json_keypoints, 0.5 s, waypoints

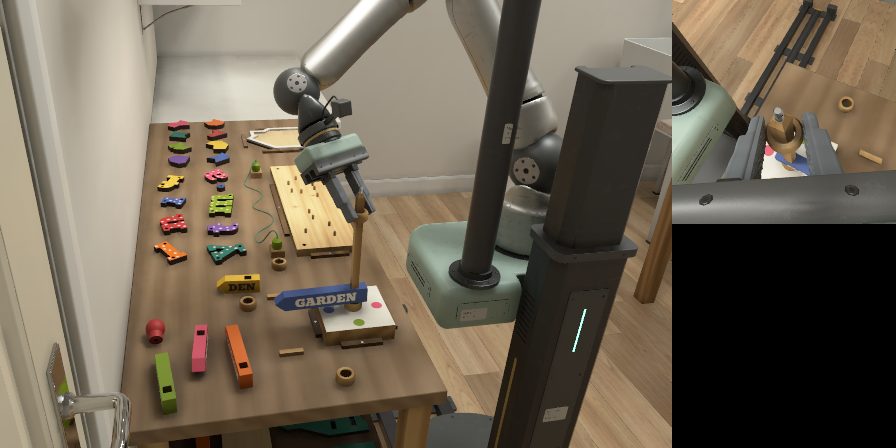R -51 363 220, -61 -36 -70, -50 86 -1, 29. Base. Camera -915 607 679, 86 -21 -48, -21 -98 4
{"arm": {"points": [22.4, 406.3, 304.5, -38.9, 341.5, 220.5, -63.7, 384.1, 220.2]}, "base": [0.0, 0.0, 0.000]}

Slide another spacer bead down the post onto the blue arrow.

{"arm": {"points": [21.9, 405.9, 207.8, -46.4, 354.6, 123.0, -56.6, 372.1, 123.0]}, "base": [-0.4, 0.0, 0.000]}
